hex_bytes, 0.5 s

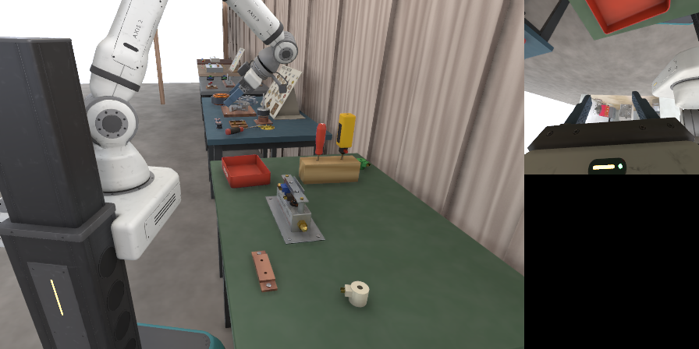R -94 188 1017, -70 67 23, -12 20 -97, 74. Base. Camera 1310, 1 41 91, 100 -2 0

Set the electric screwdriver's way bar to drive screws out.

C777F93EF6EAB2778553C800800800
